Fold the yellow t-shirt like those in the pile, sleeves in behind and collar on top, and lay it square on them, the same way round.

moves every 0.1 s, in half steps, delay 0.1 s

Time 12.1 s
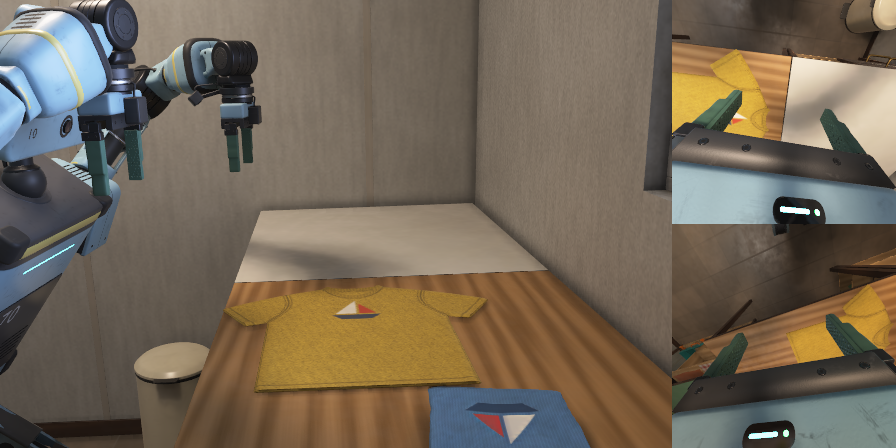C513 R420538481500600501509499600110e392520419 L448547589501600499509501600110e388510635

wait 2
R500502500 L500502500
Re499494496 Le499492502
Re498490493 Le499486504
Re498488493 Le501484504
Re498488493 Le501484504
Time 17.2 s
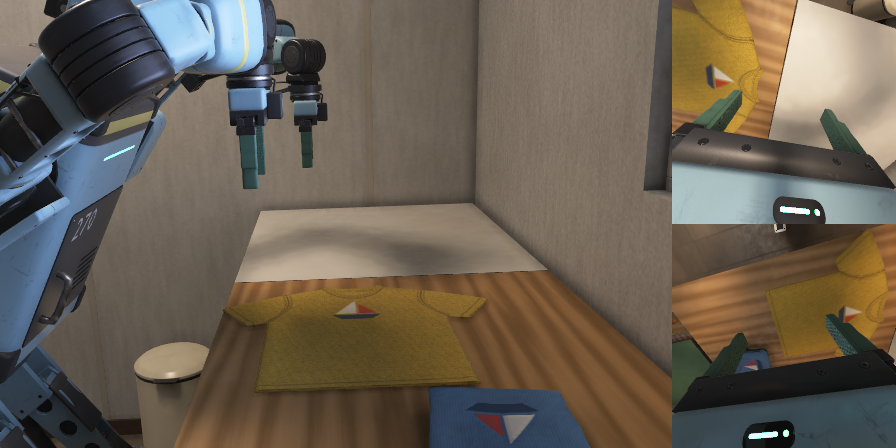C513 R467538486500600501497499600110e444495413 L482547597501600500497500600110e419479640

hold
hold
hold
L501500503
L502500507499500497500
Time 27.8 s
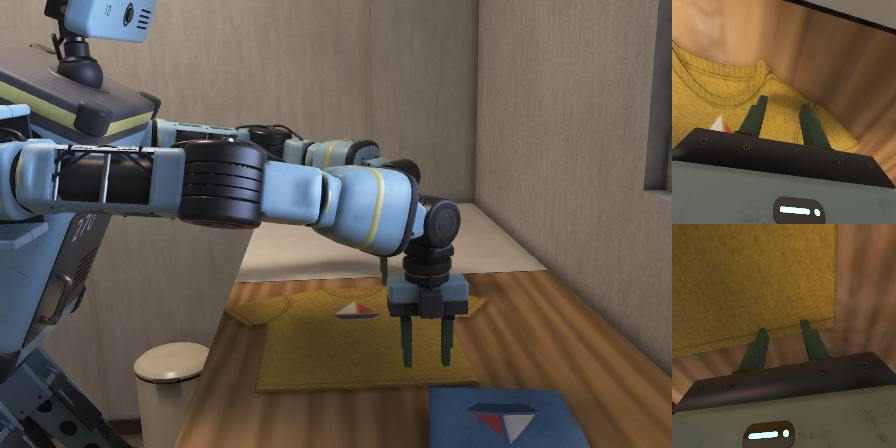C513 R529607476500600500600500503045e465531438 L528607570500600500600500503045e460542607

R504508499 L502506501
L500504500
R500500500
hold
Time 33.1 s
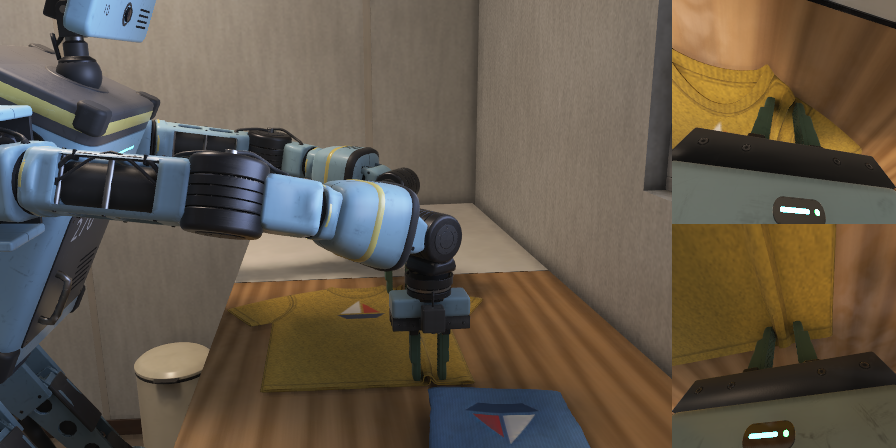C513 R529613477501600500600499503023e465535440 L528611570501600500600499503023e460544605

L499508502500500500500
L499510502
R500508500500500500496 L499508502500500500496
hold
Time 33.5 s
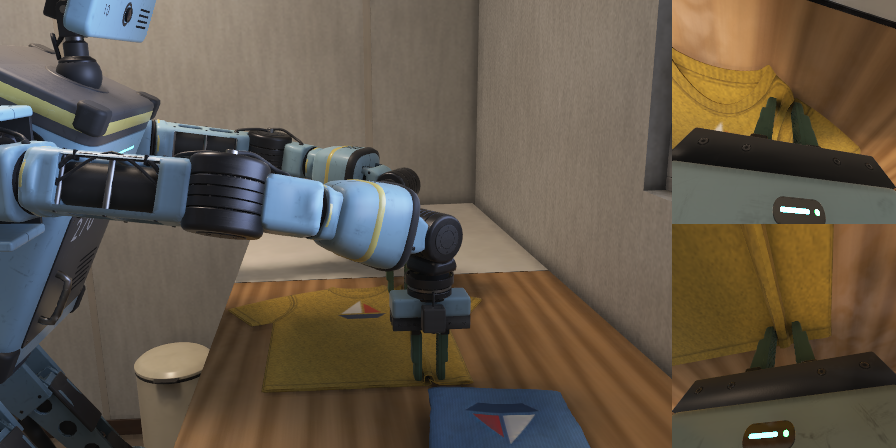C513 R529613477501600500600499503019e465535440 L528611570501600500600499503019e460544605

R499508497499500502497
L499510502
R501508498500500500497 L499510502502500501496
hold
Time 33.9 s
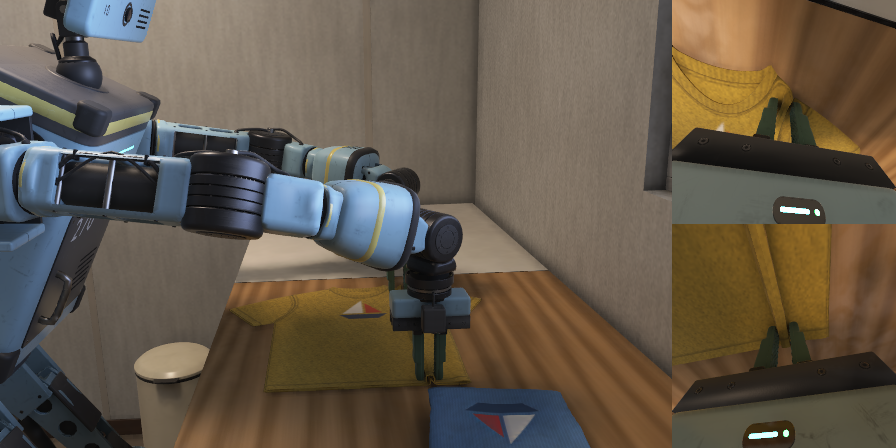C513 R529613477500600500600500503017e465535441 L528611570501600500600499503019e460544605

hold
L501508503
R501508498497500501497 L501508503499500502495
hold
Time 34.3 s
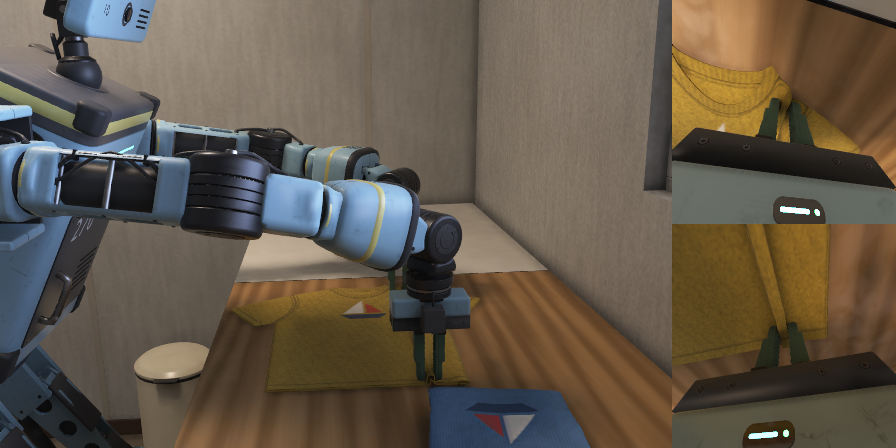C513 R530613477501600500600499503012e465535440 L528611570501600500600499502012e460544605

L499510502
hold
R498508499500500500497 L499510502502500501497
R498508499500500500505
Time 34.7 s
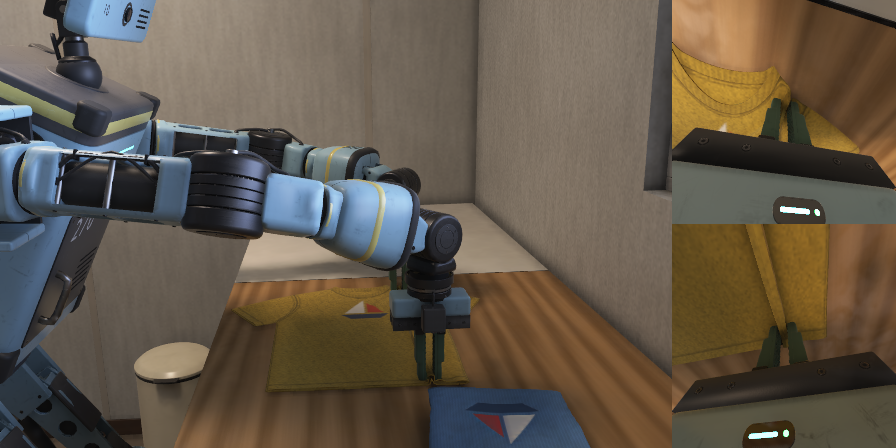C513 R530613477501600500600499503009e465535441 L528611570500600500600500503008e460544605

hold
R501508498 L499508502500500500500
R501508498499500502505 L499508502500500500497
hold
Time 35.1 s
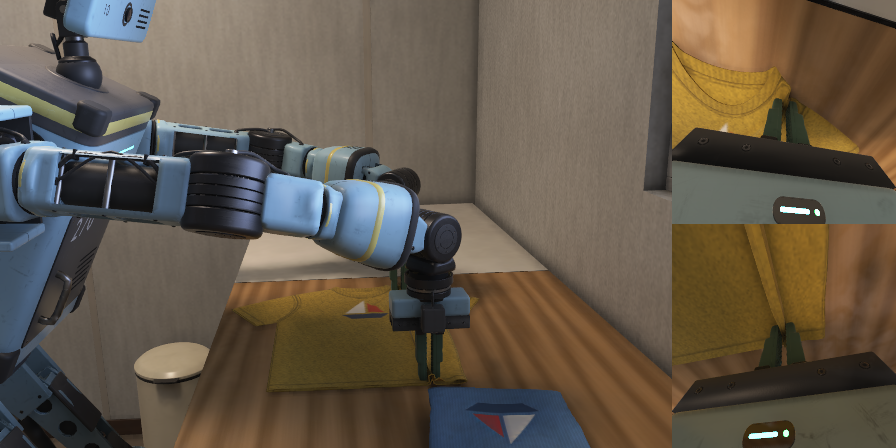C513 R530613477501600500600499503005e465535441 L528611570501600500600499502004e460544605

R498508499500500500490 L499510502
hold
hold
hold
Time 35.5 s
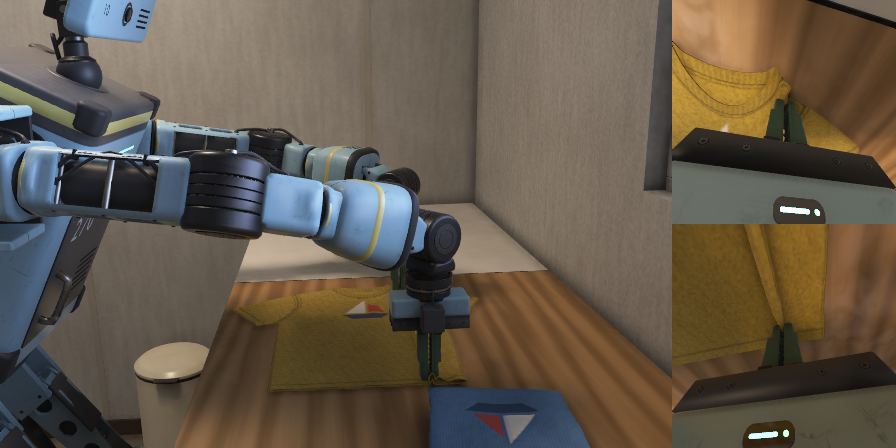C513 R529613477501600500600499503003e465535440 L528611570501600500600499502004e460544605

hold
hold
R500510500 L499508502
hold
hold
R499508497 L500510500
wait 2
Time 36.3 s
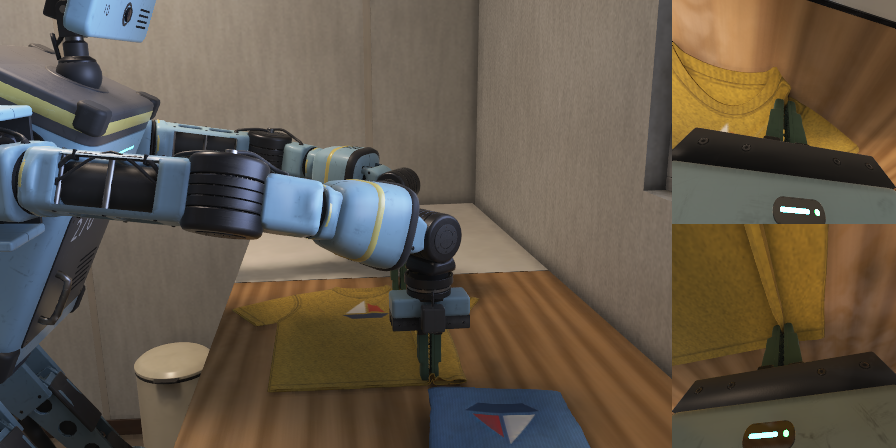C513 R530613477501600500600499503003e465535440 L528611570501600500600499502004e460544605

hold
hold
L499508502
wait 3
L499510502
hold
hold
R500510500
hold
hold
R499508497
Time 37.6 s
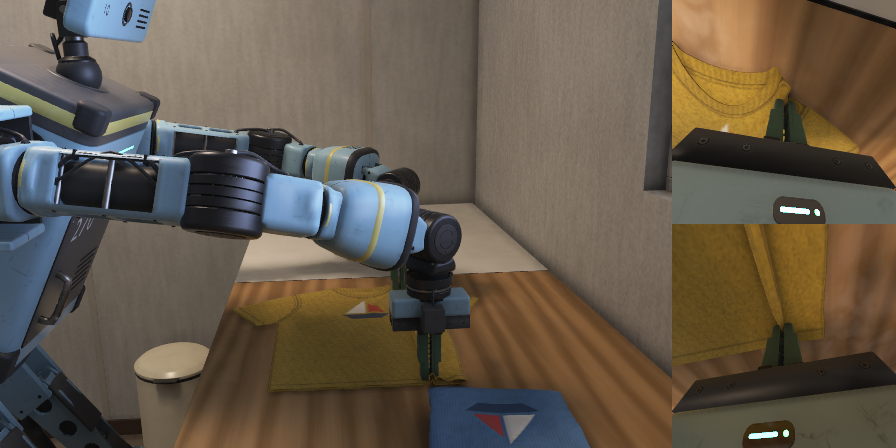C513 R530613477501600500600499503003e465535440 L528611570501600500600499502004e460544605

hold
hold
L499508502
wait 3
L499510502
hold
R500510500
hold
hold
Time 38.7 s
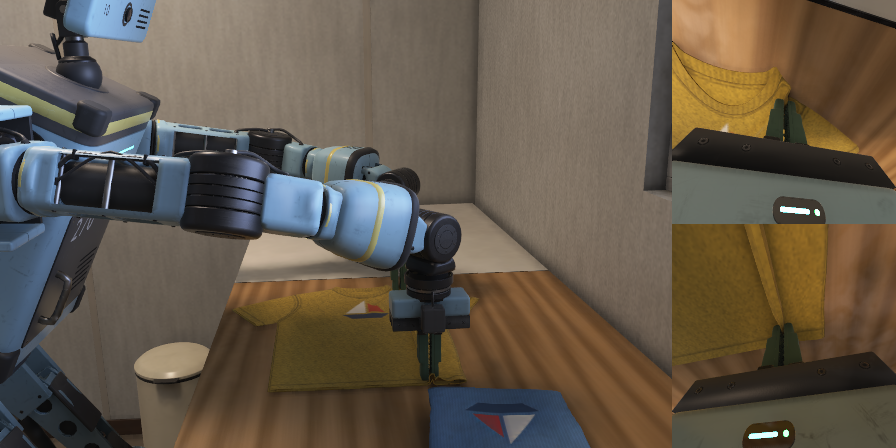C513 R530613477501600500600499503003e465535440 L528611570501600500600499502004e460544605

hold
R499508497
hold
hold
L499508502
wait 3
L499510502
hold
hold
R500510500
hold
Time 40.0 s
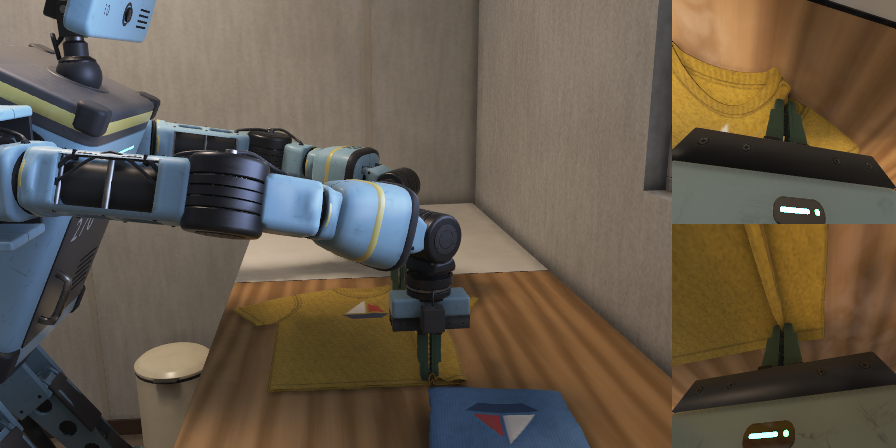C513 R530613477501600500600499503003e465535440 L528611570501600500600499502004e460544605

hold
hold
R498508499
hold
L499508502
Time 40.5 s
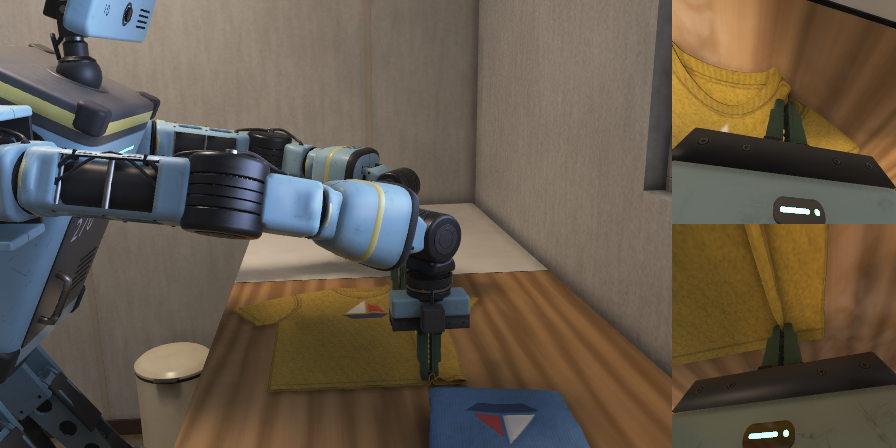C513 R529613477501600500600499503003e465535440 L528611570501600500600499502004e460544605

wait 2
R501502498 L501502503
R501494498500502500500 L501494503501500498500
R503482499499502496500 L502482501500500494500
R504470499500500494500 L502470501501500492500
R505462497501500492500 L501462503501500492500
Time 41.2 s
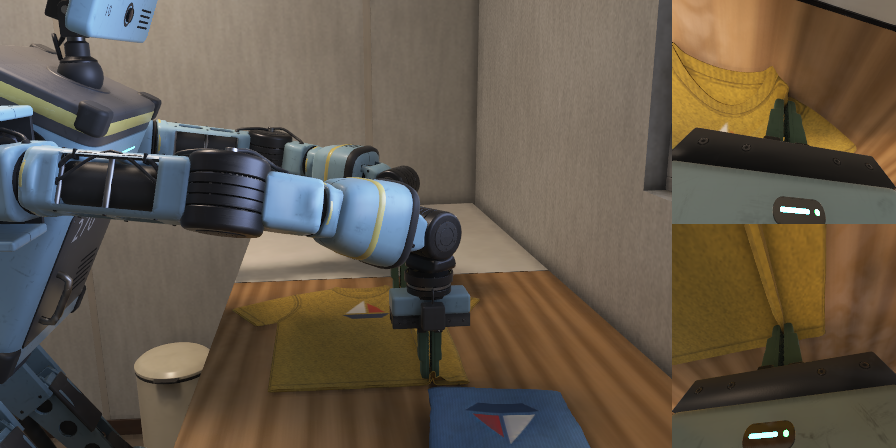C513 R530610477503600500600497503003e465532438 L528609570504600500600496502004e460542608

R507458498501502490500 L504458501501500492500
R509452499500500487500 L506452502500500487500
R509446499501500485500 L506446502501500485500
R511442499499500483500 L508444503499500483500e493468527
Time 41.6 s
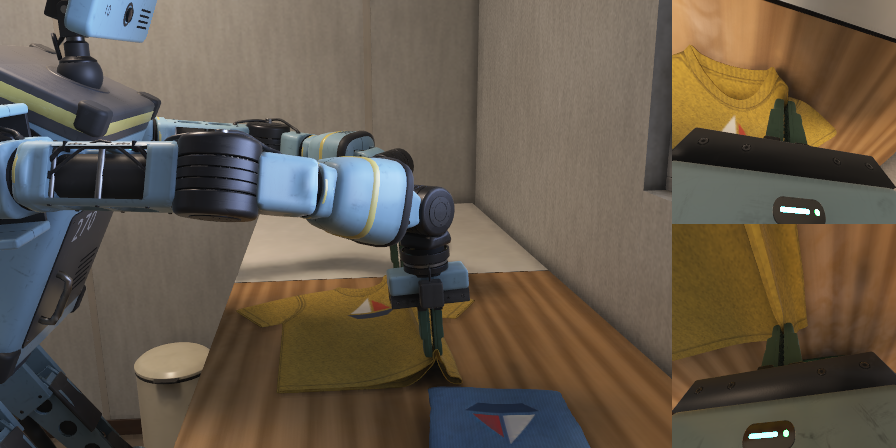C513 R531600476511599500599489502003e463525433 L529599570512599501599488502004e459537614

R513442500500500481500 L511444499500500481500e492466525
R515442501501500479500 L513442500501500479500
R513444498501500479500 L513444500500500481500
R513442500500500481500 L515442501500500481500
